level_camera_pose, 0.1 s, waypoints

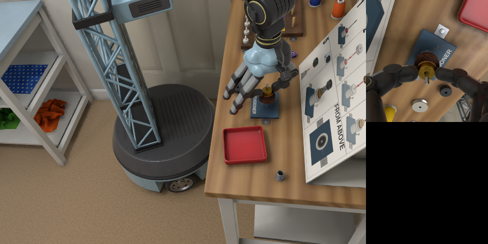R 120 705 663, 1 100 0, -97 0 -26, 26, tips 0 -26 158, 30 110 169, 0 23 160, -30 108 169. Camera 767, -13 76 63, 99 17 0
R530676416501600500403500474026t500500500i500500500m500500500r500500500

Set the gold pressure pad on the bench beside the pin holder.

R530666417501600500403501474011t500506497i500490506m500488495r500490505
